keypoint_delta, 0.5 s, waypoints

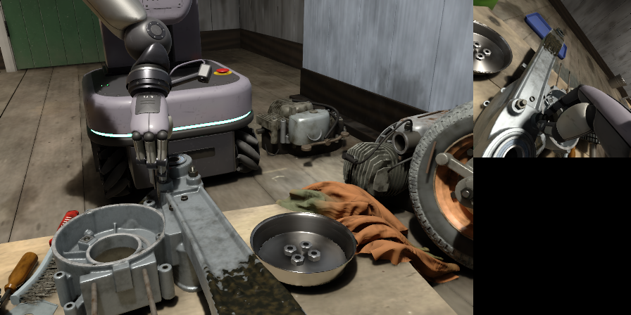R -118 255 554, 0 100 0, 6 0 -100, 3, tips 14 27 104, 13 50 106, 6 37 57, -8 34 51. Camera 465, -1 39 92, 100 4 0

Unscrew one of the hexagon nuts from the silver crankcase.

R500500498484500481517499518t500507498i501494498m500501497r500501498
